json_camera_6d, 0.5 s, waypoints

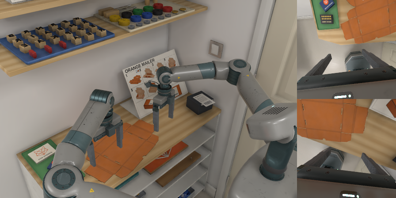R 77 116 1457, 1 87 50, 57 -42 71, 128. L -167 217 1154, -2 82 57, 67 -41 61, 128. Base. Camera 1055, 2 -82 -57
{"right": {"position": [0.077, 0.116, 1.457], "rotation": [-0.824, -0.275, 0.495, 0.567, -0.417, 0.710], "gripper": 0.128}, "left": {"position": [-0.167, 0.217, 1.154], "rotation": [-0.738, -0.395, 0.548, 0.675, -0.411, 0.613], "gripper": 0.128}, "base": [0.000, 0.000, 0.000]}

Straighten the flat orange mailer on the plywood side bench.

{"right": {"position": [0.033, 0.085, 1.507], "rotation": [-0.846, -0.315, 0.431, 0.534, -0.475, 0.700], "gripper": 0.128}, "left": {"position": [-0.167, 0.217, 1.154], "rotation": [-0.738, -0.395, 0.547, 0.674, -0.412, 0.613], "gripper": 0.128}, "base": [0.000, 0.000, 0.000]}
